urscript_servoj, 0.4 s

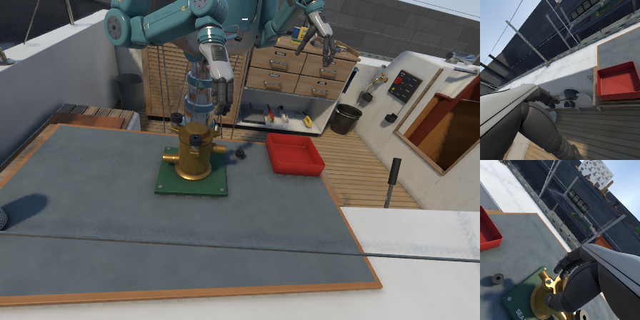R joints -7 14 -10 134 -13 -92 39, 362 -267 200, 0 0 -100, 89 -46 0, 38, tips 15 20 124, 24 74 125, 6 73 125. L joints 7 7 -15 143 -4 -107 15, 368 179 285, 0 0 -100, -100 0 0, 96, tips 15 12 123, 21 -106 124, 4 -106 125. Torso joints 374. Base. Camera 721 -654 464, -43 65 -63, 73 66 19
servoj([-0.1226, 0.2465, -0.1658, 2.3407, -0.2200, -1.6012, 0.6871]) # right
rq_move(154) # right
set_thumb([0.015, 0.020, 0.124]) # right
set_index([0.024, 0.074, 0.125]) # right
set_middle([0.006, 0.073, 0.125]) # right
servoj([0.1135, 0.1159, -0.2665, 2.4911, -0.0622, -1.8724, 0.2658]) # left
rq_move(0) # left
set_thumb([0.015, 0.012, 0.123]) # left
set_index([0.021, -0.106, 0.124]) # left
set_middle([0.004, -0.106, 0.125]) # left
set_torso([0.374])
set_base([0.000, 0.000, 0.0000])

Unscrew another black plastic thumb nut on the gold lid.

servoj([-0.1941, 0.1926, 0.0431, 2.4082, -0.3307, -1.7451, 0.8427]) # right
rq_move(152) # right
set_index([0.024, 0.073, 0.125]) # right
set_base([0.000, 0.000, 0.0001])
